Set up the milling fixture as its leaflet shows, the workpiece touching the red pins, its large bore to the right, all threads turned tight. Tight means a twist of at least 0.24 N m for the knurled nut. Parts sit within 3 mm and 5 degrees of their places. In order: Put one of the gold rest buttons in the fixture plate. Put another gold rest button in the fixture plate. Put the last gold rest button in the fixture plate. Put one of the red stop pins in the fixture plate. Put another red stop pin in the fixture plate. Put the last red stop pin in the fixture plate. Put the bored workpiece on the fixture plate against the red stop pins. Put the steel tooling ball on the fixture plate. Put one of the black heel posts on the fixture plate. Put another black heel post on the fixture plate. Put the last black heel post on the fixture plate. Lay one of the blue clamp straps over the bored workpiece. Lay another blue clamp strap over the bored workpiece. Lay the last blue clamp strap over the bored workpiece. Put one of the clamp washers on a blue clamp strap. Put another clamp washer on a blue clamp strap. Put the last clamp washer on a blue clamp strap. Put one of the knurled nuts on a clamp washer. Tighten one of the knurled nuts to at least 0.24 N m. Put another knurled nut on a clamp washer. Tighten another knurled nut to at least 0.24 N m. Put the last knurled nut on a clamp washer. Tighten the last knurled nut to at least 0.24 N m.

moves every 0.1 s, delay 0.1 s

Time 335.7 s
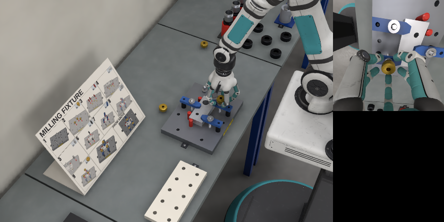C549 R545847565500600500466500594048t500468646i531490647m519526646r481526647l469490646e585694541

R502499500500447500500
R502499501500448500500
R501499501500448500500
R501500500500447500500
R501500500500447500500
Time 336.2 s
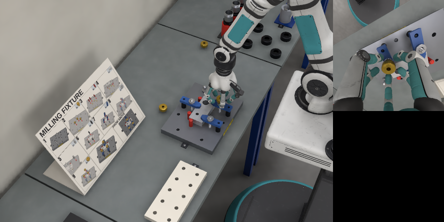C549 R545847565500600500403500524048t500468646i531490647m519526646r481526647l469490646e586694541

R501499500500448500500
R501499500500448500500
R501499500500447500500
R501499501500447500500
R501499501500447500500
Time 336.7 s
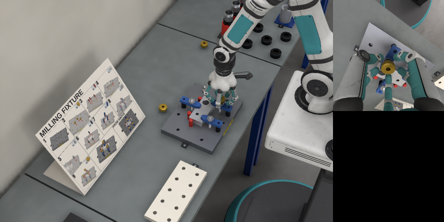C549 R545847565500600499427500432048t500468646i531490647m519526646r481526647l469490646e586694541

R501500500500447500500
R501500500500448501500t500502500i496501500m499498500r502497500l502501500
R501499500500448501500t500506500i493502500m496495500r504494500l505502500
R501499500500447500500t500509500i490503500m494492500r506492500l509503500
R501499500500447500500t500509500i494502500m494492500r503496500l510503500
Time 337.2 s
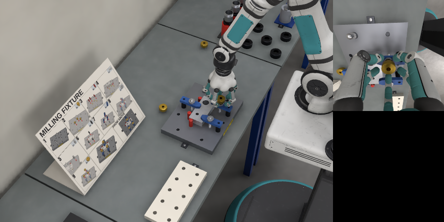C549 R545847565500600500517500401044t500470646i528491647m518525647r482524647l471490646e585694541

R501499500500454500500t500504501i494502500m497496500r504495500l504501501
R502499500500474500500t500501500i499500499m498497500l504501500
Rt500506496i489503494m495491495r506492495l508503495
R501500500500499501500t500514491i479507487m489482488r512484488l519507488
Rt500515492i479507488r512484488l519507488
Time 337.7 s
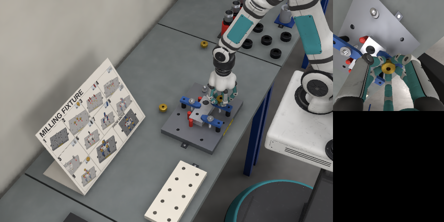C549 R545847565501600500572499431030t500476647i522493647m513519647r487518647l478492647e585694541

Rt500512494i482506490m492485490r510487491l516505491
R501498501500507500500t500515493i478507488m489482488r512483489l520506489
R501498501500527500500t500515492r512483488l520506488
R501498501500544500500i478508487m489482488
R501498500500551500500t500517491i476509485m488479486r513481486l523506486
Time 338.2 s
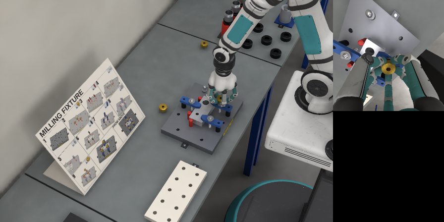C549 R545847565500600500559500419027t500478646i521492646m512518646r488517646l479494646e585694541

R501498500500553500500t500520489i473510482m486476483r515478483l526507483
R501498501500553500500t500520488i472511481m485476482r516477482l527507482
R501498500500553500500
R501498500500553500500t500519489i473510482r515477483l526506483
R502498500500553500500m486476483
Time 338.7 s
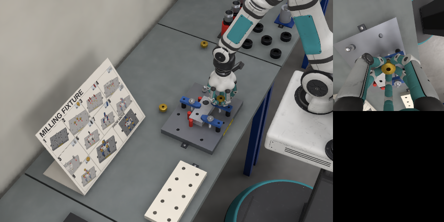C549 R545847565500600500466500406027t500478645i520493646m512518646r488517646l479494645e585694541

R502498500500553500500
R502498500500552500500
R502498500500552500500
R502498500500553500500
R502498500500553500500
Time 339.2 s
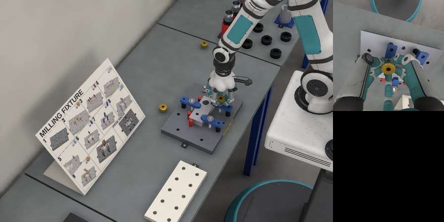C549 R545847565500600500403500477027t500478645i520493646m512518646r488517646l479494645e585694541

R502498500500553500500l526505484
R502498500500553500500
R501498500500553500500
R501498500500553500500
R501498500500552500500
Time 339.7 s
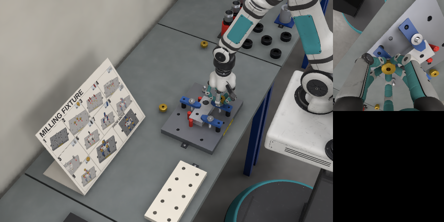C549 R545847565500600500428500569027t500478645i520493646m512518646r488517646l479494645e585694541

R501498499500552500500i474511483m487476483r514478484l526504484
R501498499500553500500
R501498500501553500500
R501498500501553500500
R501498500500553500500
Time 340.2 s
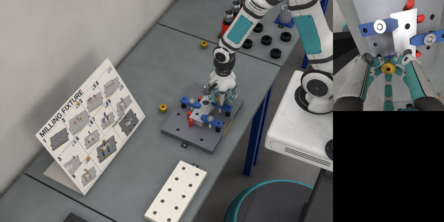C549 R545847565500600500518500598027t500478646i521493646m512518646r488517646l479493645e585694541

R501498500500553501500
R501498500500553500500t500515492i479508488m490481488r511483489l521504488
R501498500500552500500t500505498i493503497m496493497r504494497l507501497
R501498500500552500500t500499500i501500500m500501500r500501500l499500500
R501499500500553500500
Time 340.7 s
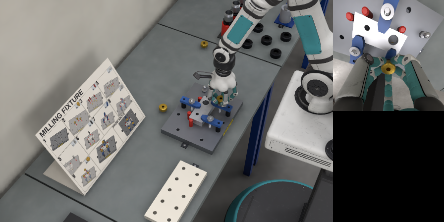C549 R545847565500600500592500539027t500478646i521493646m512518646r487517646l479493646e585694541

R501499500500550500500t500499499m500500499r500500499
R501499500500517500500i500500499m500500499r499500499l500499499
R501499500500476500500t500497499i502500499m502502499r498501499l498498499
R501499500500453500500t500493501i508498500m505506500r495506500l493497500
R501499500500447500500t500491501i509497500m507507500r494508500
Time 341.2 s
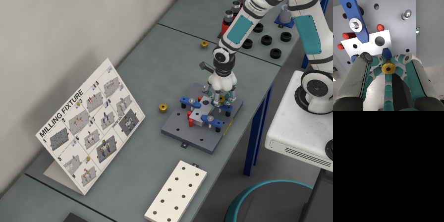C549 R545847565501600500600499497033t500475645i523492646m513520646r486519646l477492645e585694541

R501499500500447500500t500495501i506498501m505505501r496506501
R501499500500447500500m502502501l497499501
R501500500500447501500
R502500501500448500500
R502499501500448500500
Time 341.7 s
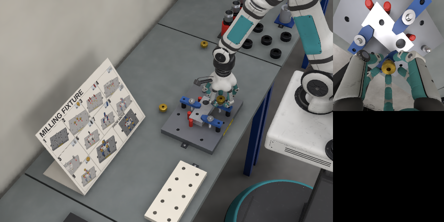C549 R545847565500600501557500582049t500468646i531490647m519526647r481526646l470490646e585694541

R501499500499447500500
R501499500500447500500
R501499500500448500500
R501499500500448500500
R501499500500447500500
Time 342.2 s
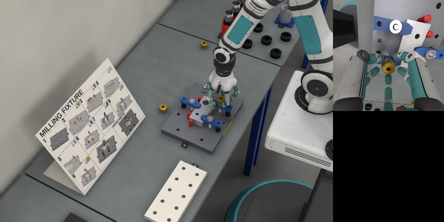C549 R545847565500600500463500593048t500468646i531490647m519526647r481526646l470490647e585694541

R502500500500447500500
R502500500500447500500
R501499501500448500500
R501499501500448500500
R501499500500447500500
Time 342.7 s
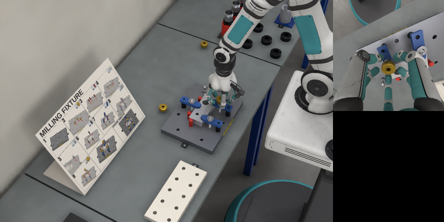C549 R545847565500600500402500520048t500468646i531490647m519526647r481526646l470490647e585694541

R501499500500447500500
R501499500500447500500
R501499500500447500500
R501500500500448500500
R501500501500448500500
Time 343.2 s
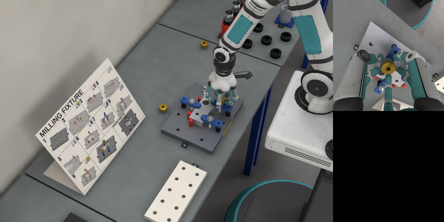C549 R545847565500600500430500428048t500468646i531490647m519526647r481526646l470490647e585694541

R501499501500447500500i499501500
R501499500500447500500t500503500i496502500m498497500r502497500l503501500
R501499500500448501500t500507500i493503500m496494500r504495500l507502500
R501499500500448501500t500510500i490503500m494491500r506492500l510503500
R502499500500447500500t500504500i494502500m497496500r503496500l505502500
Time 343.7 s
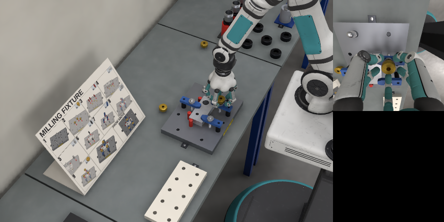C549 R545847565500600500521500402043t500471646i528491647m517524647r482524647l472491647e585694541

R502499500500457500500t500505500i494502500m496495500r503496500l505502500
R501500500500478500500t500503499i495501498m497496498r503497498l504502498
Rt500512494i483505490m490486491r510487492l516506491
Rt500518489i473507482m485478483r515479484l526509483
R501499500t500517491i475507484m486480485r513481487l524508485
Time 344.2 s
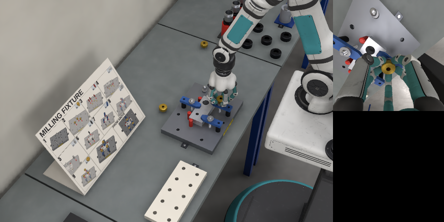C549 R545847565501600500572499431029t500477646i522494647m513518647r487518646l478492646e585694541

R501498500500510500500t500517490i473507483m485479484r514480485l525509484
R501498500500531501500t500513493i479505488m488483489r511484490l520508489
R501498500500547501500m489484489r510485490l519507489
R501498500500552500500t500514493i478505487m487482488r510483490l521507488
R501498500500552500500t500517491i474507484m485479485r512480487l525508485
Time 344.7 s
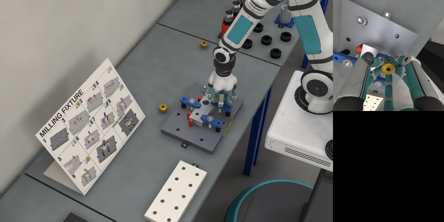C549 R545847565500600500539500408027t500478646i521494646m513517646r488518645l479493646e585694541

R501498500500553500500t500519489i472508481m484477482r514478484l527509482
R501498500500553500500
R501498500500553500500i472507482m484478483
R501498500500553500500r513478485l526509483
R501498500500553500500
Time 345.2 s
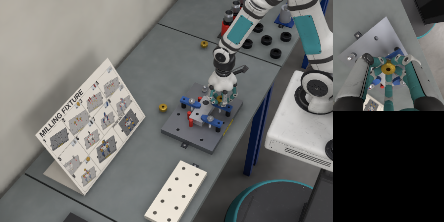C549 R545847565500600500445500417027t500478646i521495646m513517646r488518645l479493646e585694541

R501498500500552500500
R501498500500552501500
R502498500500553501500
R502498500500553500500
R501498500499553500500
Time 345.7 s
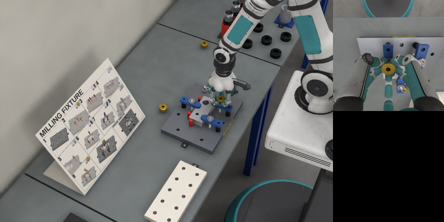C549 R545847565500600500400500500027t500478646i521495646m512517646r488517645l479493646e585694541

R502498500500553500500
R502498500500553500500
R502498500500553500500
R502498500500553500500
R502498500500552500500
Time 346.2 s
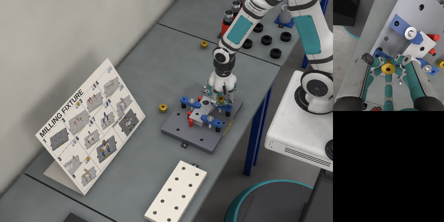C549 R545848565500600500446500584027t500478645i521495646m512517646r488518645l479493646e585694541

R502498500500552500500
R502498500500553500500
R501498500500553501500
R501498500500553501500
R501498500500553500500i473506483m485478483r512478485
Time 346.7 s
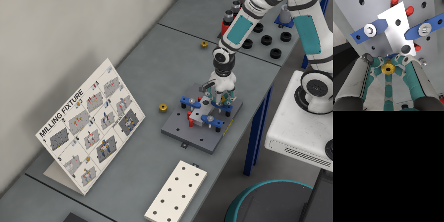C549 R545848565500600500541500591027t500478645i521495646m512517646r488518645l479493646e585694541

R501498500500553500500t500512494i481504490m490485490r508485491l518506490
R501498500500552500500t500503498i495501498m497496498r502496498l505502498
R501498500500552500500t500499500i501500500m500501500r500501500l499500500
R501499500500553500500
R501499500500546500500t500499500m500500499r499500500
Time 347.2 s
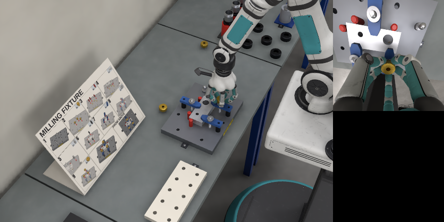C549 R545847565500600500599500516029t500477646i522494647m513518646r487519646l478493646e585694541

R501499500500509500500i500500499m500500499r499500499l500499499
R501499500500469500500t500497499i503499499m501503499r497502499l497498499
R501499500500451500500t500493500i508497500m505507500r495506500l492497500
R501499500500447500500i508496500m506508500r495506501
R501499500500447500500t500495501i505497500m504505501l495499501
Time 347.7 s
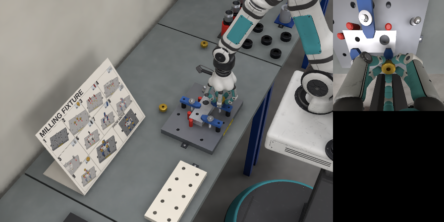C549 R545847565501600500598499520036t500473645i525493646m515521645r485521645l475491645e585694541

R501499500500447501500i502498500
R502499500500447501500
R502500500500448500500
R501500500500448500500
R501499500500447500500
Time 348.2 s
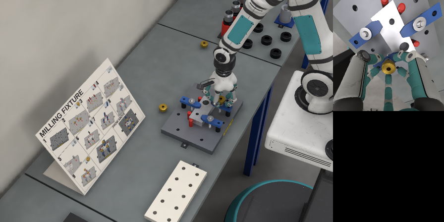C549 R545847565500600500536500593048t500469646i530490646m519526646r481526646l470490646e585694541

R501499501500447500500
R501499501500447500500
R501499500500448500500
R502499500500448500500
R502500500500447500500
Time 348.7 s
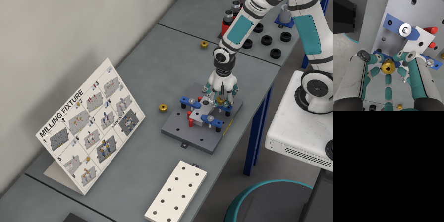C549 R545847565500600500442500581048t500469646i530490646m519526646r481526646l470490646e585694541

R501500500500447500500
R501499500500448500500
R501499500500448500500
R501499501500447500500
R501499501500447500500
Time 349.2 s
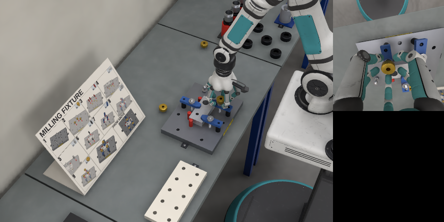C549 R545847565500600500400500496048t500469646i530490646m519526646r481526646l470490646e585694541

R501499500500447500500
R501499500500447500500
R501500500500447500500
R501500500500448500500
R501499500500448501500
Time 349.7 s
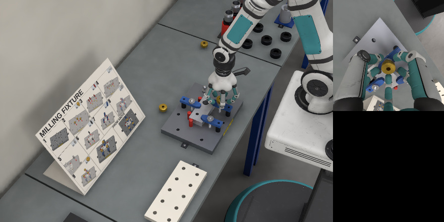C549 R545847565500600499449500414048t500469646i530490646m519526646r481526646l470490646e585694541

R501499500500447501500t500504500i497501500m498497500r502497500l504502500
R502499501501447500500t500507500i493502500m496494500r504494500l507503500
R502499501501448500500t500510500i490503500m494491500r506492500l510504500
R501499500500448500500t500503499i496502499m497496498r503497499l505501498
R501499500500461500500t500500501i500501500m499500500r500500501l501500500
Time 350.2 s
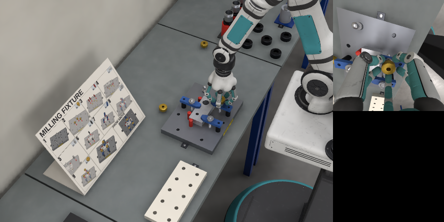C549 R545847565500600500544500410036t500475646i525491646m516522647r484521646l475492647e585694541

R501500500500482500500t500499500i499501500m499499500r500501500l502500500
Ri497501501m501501501r500501501l498500501
R501499500
Rt500504498i496501498m497496498r503495498l505502498
Rt500513494i484505491m489485491r511485491l518506491
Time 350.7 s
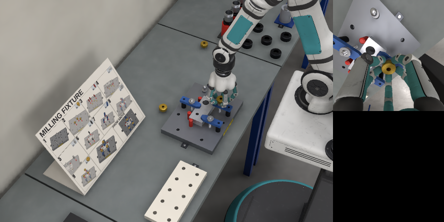C549 R545847565500600500572500431034t500475647i523493647m515520647r485521647l476492647e585694541

Rt500521489i473508482m483476483r517476482l529509482
R501499500500514500500t500515492i478507486m487482487r513482487l522507487
R501499500500535500500m487483488
R501499500500548500500i479506488r511483489
R502499500500552501500t500515491i478506486m486482487r511481487l522507486
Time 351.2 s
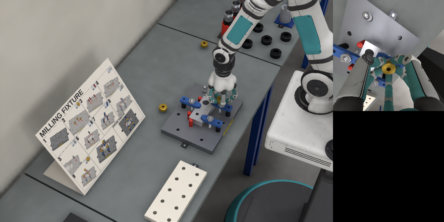C549 R545848565501600500553500415027t500478645i521494646m513517645r488518645l480493646e585694541

R502499500500553501500t500519489i473508482m484478483r514478483l526509482
R501499500499553500500t500521488i471509480m482476481r516475481l529510480
R501498500499553500500
R501498500500553500500t500521487l529510479
R501499500500553500500i471508480m482476480
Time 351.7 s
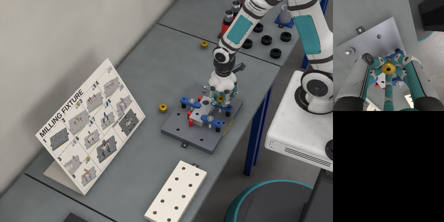C549 R545848565500600500459500409027t500479645i521494645m513517645r488518645l480493645e585694541

R501498500500553500500
R501498500500553500500
R501498500500553500500
R501498500500553500500
R501498500500552500500
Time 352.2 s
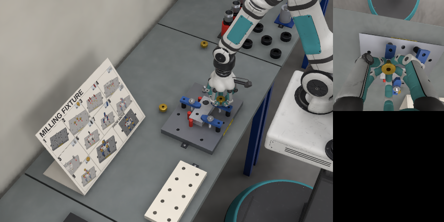C549 R545848565500600500401500485027t500479645i521494645m513517645r488518645l480493645e585694541

R501498500500552501500
R501498500500553501500
R501498500500553500500
R501498500500553500500
R501498500500553500500
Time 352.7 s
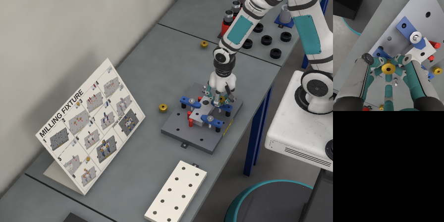C549 R545848565500600500433500574027t500479645i521494645m513517645r488518645l480493645e585694541

R501498500500553501500
R501498500500553501500
R501498500500553500500
R501498500500552500500
R501498500500552500500
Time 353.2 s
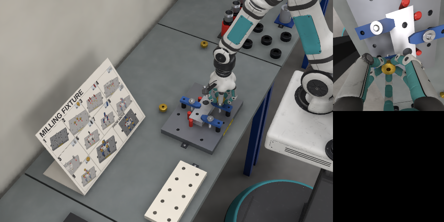C549 R545848565500600500526500597027t500479645i521494645m513517645r488518645l480493645e585694541

R501498500500553500500
R501498500500553500500t500512494i483504491m490485491r509485491l517506490
R501498500500553500500t500501499i498500499m499498499r501498499l502501499
R501498500500553500500t500499500i501500500m500501500r499500500l499500500
R501499500500553500500
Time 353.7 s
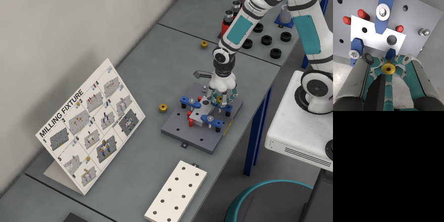C549 R545848565500600500595500531028t500478645i521493646m513518646r488519646l479493646e584694541

R501499500500539500500t500500499i500500499m500500499r500500499
R501499500500499500500t500499499i500500499m500500499r500500499l500499499
R501499500501464500500t500496499i503499499m502503499r498503499l496498499
R502499500500449500500t500492501i507497500m504506500r495506500l492497500
R502499500500446500500i507497501m505507501r495506501l491498501
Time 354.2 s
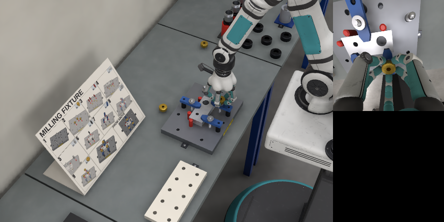C549 R545848565500600500600500505033t500476645i524493645m515520645r486520645l477492645e585694541

R501500501500447500500m504505501l494499501
R501500500500449500500t500498501m502502501r498501501l498500501
R501499500500449500500m500500501r499500501
R502499500500449500500
R502499500499449500500
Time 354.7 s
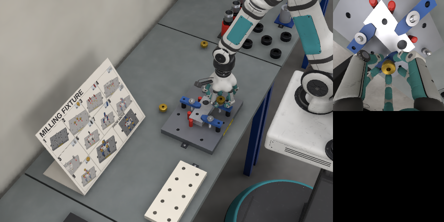C549 R545848565500600501551499586048t500468646i530490646m519526646r481526646l470490646e585694541

R501499500499449500500
R501499501500449500500
R501500501500449500500
R501500500500449500500
R501499500500449500500
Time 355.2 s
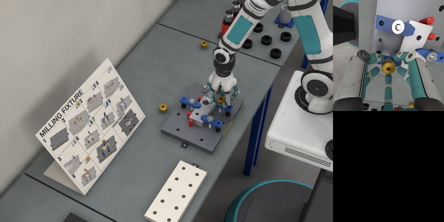C549 R545848565500600500459500591048t500468646i530490646m519526647r481526647l470490647e585694541

R501499500500449500500
R501499500500450500500
R501499500500450500500
R501499500500449500500
R502499500500449500500
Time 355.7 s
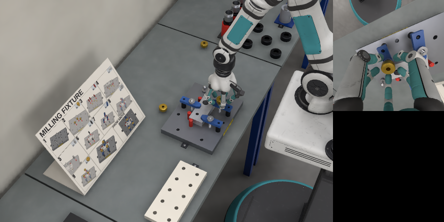C549 R545848565500600500402500519048t500468646i530490646m519526647r481526647l470490647e585694541

R502500501500449500500
R501500501500448500500
R501499500500448500500
R501499500500447500500
R501499500500446500500
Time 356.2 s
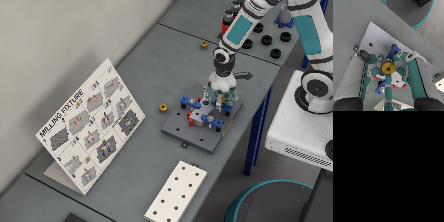C549 R545848565500600500429500430048t500468646i530490646m519526647r481526647l470490647e585694541

R501499500500447500500t500503500i498501500m498497500r502497500l503501500
R501499500500447500500t500506500i495502500m496494500r504494500l506502500
R501499500500446500500t500509500i491503500m494492500r506492500l509503500
R501500500500446500500t500505500i491503500m497495500r504496500l505502500
R501500500500457500500t500505500i496501500m496495500r504495500l505502500
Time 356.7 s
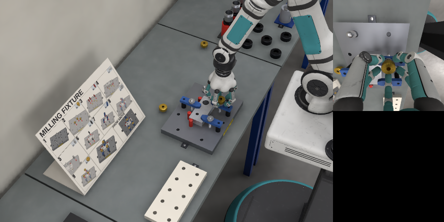C549 R545848565500600500522500402037t500473647i526492646m516521647r484521647l474492647e585694541

R501499501500478500500t500502500m499499500r501499500l502500500
Rt500508496i489503494m492489494r507490494l512504494
Rt500515492i480506488m487481487r513482487l521507488
Rt500513493i482505490m489482488r512484489l518506489
R501499500500509501500t500515492i480506489m488480486r513482487l521506488
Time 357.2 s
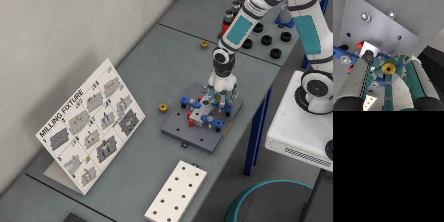C549 R545848565501600500558500419028t500478646i521493646m512519647r487517646l479493646e584694541

R501498500500529501500i480507489m488479486r514482487l521506488
R501498501500545500500i480508488m487480486l521506487
R501498501500550500500t500517491i478509487m486479485r513480486l523506486
R501498500500550500500t500519489i476510484m484476482r515477483l526506483
R502498500500550500500t500521487i473511481m482474479r516475480l529507481
